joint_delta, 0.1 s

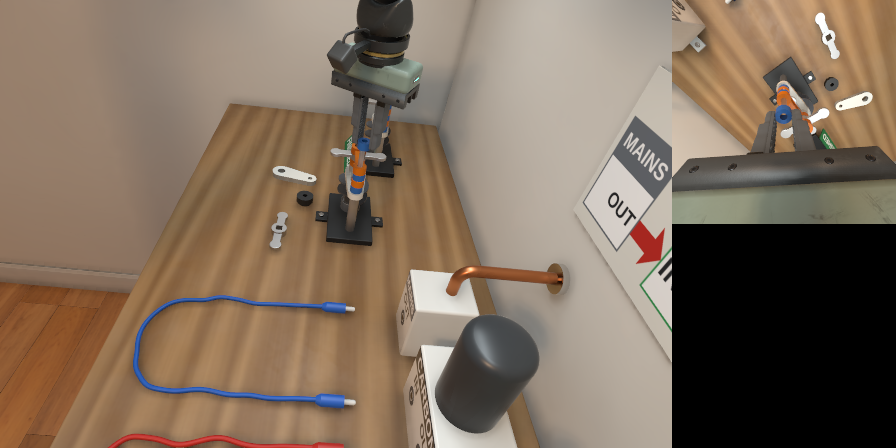R joints 1 57 -23 54 22 70 -31, 726 -124 191, 5 2 -100, -18 98 1, 18. Torso joints 585. Base. Camera 252 -438 493, 62 45 -64, 66 -75 10

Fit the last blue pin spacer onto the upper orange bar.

R500506503506501487499482 B500500500
